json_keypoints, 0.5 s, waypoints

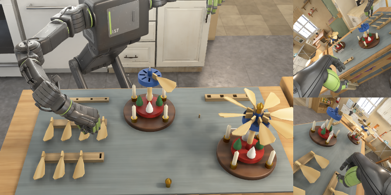R 550 -406 126, -2 3 -100, 44 90 1, 5, tips 15 33 124, 15 62 125, 6 43 74, -10 40 66, -22 39 60. L 360 268 310, 0 0 -100, -87 49 0, 32, tips 15 -23 124, 24 -71 125, 6 -70 126, -10 -40 66, -21 -39 60. Base. Camera 1348 -704 1008, -63 42 -66, 55 83 0
{"right": {"points": [552.8, -409.4, 246.3, 544.9, -417.3, 126.2, 555.7, -395.2, 126.5], "thumb": [15.4, 32.9, 124.0], "index": [15.3, 61.7, 125.4], "middle": [6.5, 43.3, 74.1], "ring": [-9.9, 40.3, 66.1], "little": [-21.6, 38.7, 59.8]}, "left": {"points": [359.4, 268.0, 429.9, 336.7, 280.5, 309.8, 382.4, 254.6, 310.0], "thumb": [15.1, -22.9, 124.3], "index": [23.6, -70.5, 125.2], "middle": [6.2, -70.4, 125.8], "ring": [-9.9, -39.9, 66.1], "little": [-21.1, -39.3, 59.7]}, "base": [0.0, 0.0, 0.000]}

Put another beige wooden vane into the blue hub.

{"right": {"points": [562.0, -457.8, 186.4, 552.3, -466.2, 66.4, 565.3, -445.2, 66.4], "thumb": [15.4, 33.5, 124.1], "index": [15.9, 61.7, 125.4], "middle": [6.4, 42.6, 73.5], "ring": [-9.9, 40.3, 66.2], "little": [-21.4, 38.7, 59.9]}, "left": {"points": [359.6, 267.7, 430.1, 337.0, 280.2, 310.0, 382.8, 254.2, 310.2], "thumb": [15.3, -23.0, 124.3], "index": [24.1, -71.0, 125.2], "middle": [5.8, -71.2, 125.8], "ring": [-9.9, -39.8, 66.0], "little": [-21.7, -39.4, 59.3]}, "base": [0.1, 0.1, 0.000]}
